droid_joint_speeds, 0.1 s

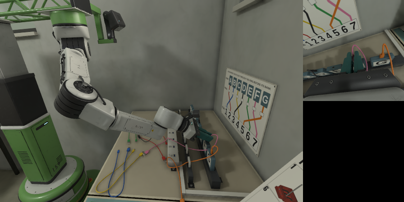R joints 68 71 -127 92 -22 -27 -63, 936 -138 125, 85 8 -52, -2 -98 -18, 10. Torso joints 505. Base. Camera 751 -680 514, -10 93 -36, 99 9 -6

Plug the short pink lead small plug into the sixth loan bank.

[-0.02, -0.16, 0.02, 0.08, -0.11, -0.54, 0.01, 1.00, -0.001, 0.000, 0.000, 0.00]
